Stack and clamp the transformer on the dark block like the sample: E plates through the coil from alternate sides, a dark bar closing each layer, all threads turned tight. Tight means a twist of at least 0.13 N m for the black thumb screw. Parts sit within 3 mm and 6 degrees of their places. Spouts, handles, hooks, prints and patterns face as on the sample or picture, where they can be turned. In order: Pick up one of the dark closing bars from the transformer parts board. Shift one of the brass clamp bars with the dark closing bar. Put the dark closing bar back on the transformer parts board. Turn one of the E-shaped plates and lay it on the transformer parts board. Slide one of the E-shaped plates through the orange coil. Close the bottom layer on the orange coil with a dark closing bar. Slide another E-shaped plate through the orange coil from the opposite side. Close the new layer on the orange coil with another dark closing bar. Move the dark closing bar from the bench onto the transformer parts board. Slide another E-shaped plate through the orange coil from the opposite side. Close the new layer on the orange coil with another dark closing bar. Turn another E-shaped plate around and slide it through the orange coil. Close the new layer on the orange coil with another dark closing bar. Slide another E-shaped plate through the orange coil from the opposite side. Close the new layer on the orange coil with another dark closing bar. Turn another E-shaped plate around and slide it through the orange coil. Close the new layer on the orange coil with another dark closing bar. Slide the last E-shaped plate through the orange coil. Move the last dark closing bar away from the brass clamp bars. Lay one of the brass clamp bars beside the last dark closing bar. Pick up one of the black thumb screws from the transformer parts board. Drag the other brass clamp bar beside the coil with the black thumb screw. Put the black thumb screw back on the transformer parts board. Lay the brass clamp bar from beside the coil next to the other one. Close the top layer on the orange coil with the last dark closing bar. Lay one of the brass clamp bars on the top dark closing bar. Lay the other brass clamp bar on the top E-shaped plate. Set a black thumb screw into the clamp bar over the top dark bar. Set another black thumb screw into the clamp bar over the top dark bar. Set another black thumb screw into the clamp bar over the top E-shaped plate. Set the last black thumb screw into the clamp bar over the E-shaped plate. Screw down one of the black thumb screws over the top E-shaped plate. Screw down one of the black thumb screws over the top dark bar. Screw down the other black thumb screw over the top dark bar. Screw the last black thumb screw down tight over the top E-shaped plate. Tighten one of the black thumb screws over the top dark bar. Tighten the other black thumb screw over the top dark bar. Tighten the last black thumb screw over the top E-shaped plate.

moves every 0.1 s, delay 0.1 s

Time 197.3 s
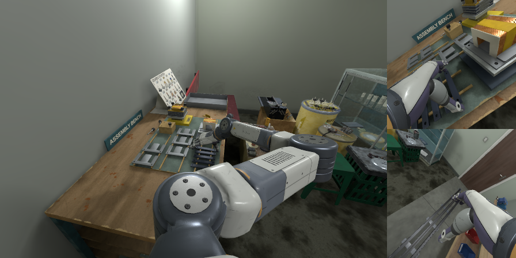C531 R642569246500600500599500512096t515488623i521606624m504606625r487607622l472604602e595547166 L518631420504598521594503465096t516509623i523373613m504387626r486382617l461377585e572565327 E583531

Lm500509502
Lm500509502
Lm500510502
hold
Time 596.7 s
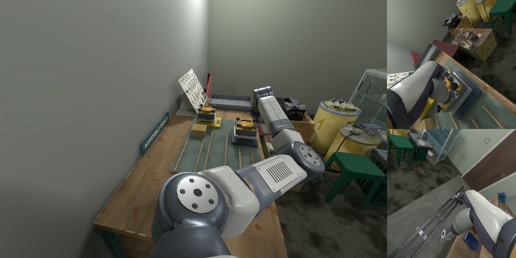C531 R642568246500600500599500512096t515488623i521606624m504606625r487607622l472604602e595546166 L582603433490599509448503415015t516474625i515432625m506457573r490459563l478460558e568575330 E583531

L500491500m500500501r500500502
L500483500
L500482499r500501501l500501501
L500485500r500501501
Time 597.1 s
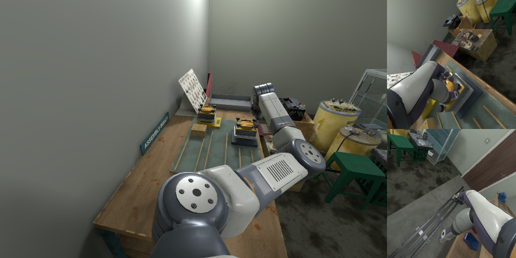C531 R642568246500600500599500512096t515488623i521606624m504606625r487607622l472604602e595546166 L582599432490599509448503415015t516474625i515432625m506457574r490459565l479460559e568573330 E583531

L500491500
hold
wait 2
Lt504498500i500496501m500500501
Lt527486497i499479500m499499514r500501505l500500501
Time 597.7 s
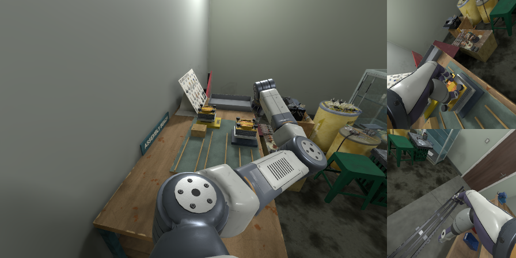C531 R642568246500600500599500512096t515488623i521606624m504606625r487607622l472604602e595546166 L582596432490599509448503415015t516474625i515432625m506457574r490460566l479461560e568571331 E583531

Lt546467485i504449491m497470546r498491535l500500514
Lt546449469i508439479m496418544r494449554l493477540
Lt522441457i509452476m498398515r493405532l483435536
Lt497451461i508475483m501423486r493405497l479422513
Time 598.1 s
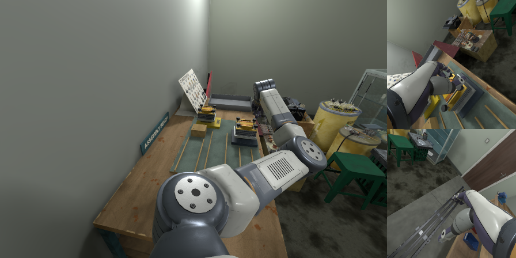C531 R642568246500600500599500512096t515488623i521606624m504606625r487607622l472604602e595546166 L582596432490599509448503415023t561445612i518385619m504429621r488451602l479460578e568571331 E583531

Lt486471477i505491492r498442477l486442489
Lt492491493i503499499m501493494r500481484l497481490
Lt495502505i502508507m500525515r501503502l500496497
Lt493511514i502513510m500580512r504554522l503521512
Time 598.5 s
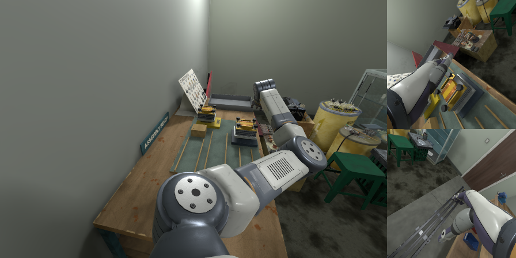C531 R642568246500600500599500512096t515488623i521606624m504606625r487607622l472604602e595546166 L582596432490599509448503415025t559398574i526362604m504353607r482356600l459384591e568571331 E583531

Lt485517517i502520513m501603473r506596497l512562505
Lt477519514i502517509m501577444r507593455l518577474
Lt481512506m501530449r508550437l513554452
Lt489507502i501503501r504511460
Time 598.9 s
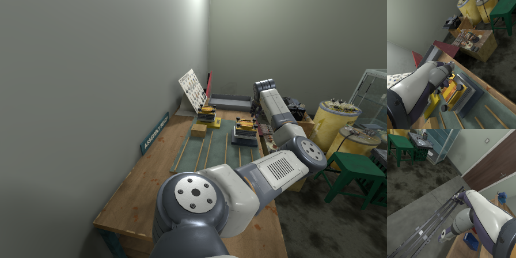C531 R642568246500600500599500512096t515488623i521606624m504606625r487607622l472604602e595546166 L582596432490599509448503415000t544414592i528386621m505457591r488452601l470445597e568571331 E583531

Lt497502500m500500493r499501489l503500482
Lt499503501m500499495r499499496l501499495
L498498500499501500500t500501500i500499499m500499496r499499497l501499498
L495494498497501500500i500497498
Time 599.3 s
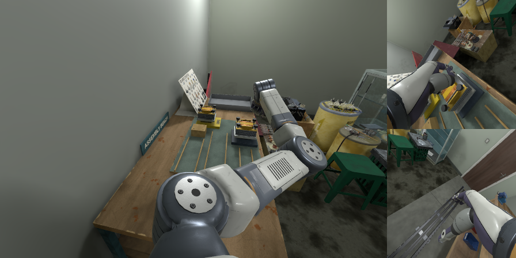C531 R642568246500600500599500512096t515488623i521606624m504606625r487607622l472604602e595546166 L582596432490599509448503415000t533420594i528393624m505461566r490463562l478463556e568571331 E583531

L488495496494501499500t500501500
L480502493490502499500
L476509492488503499500
L478511492488503499500
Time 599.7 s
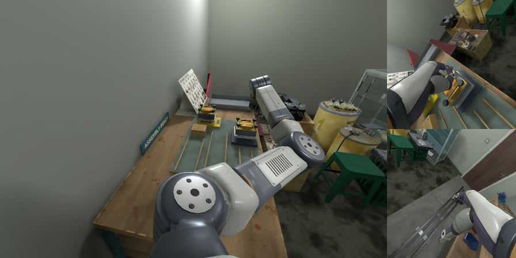C531 R642568246500600500599500512096t515488623i521606624m504606625r487607622l472604602e595546166 L578595430491600501446496416000t533422594i528394624m505460564r490462559l478462555e567568333 E583531

L485511494491503499500
L492511496
L497509497
L499506498
